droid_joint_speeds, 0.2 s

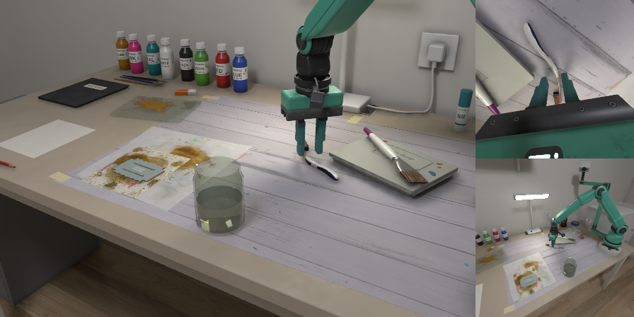R joints 29 39 95 46 17, 441 -243 29, 0 0 -100, 72 69 0, 27. Camera 81 557 448, 50 -74 -45, -84 -54 -3

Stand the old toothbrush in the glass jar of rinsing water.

[-0.01, -0.31, 0.59, -0.28, -0.73, 0.75]
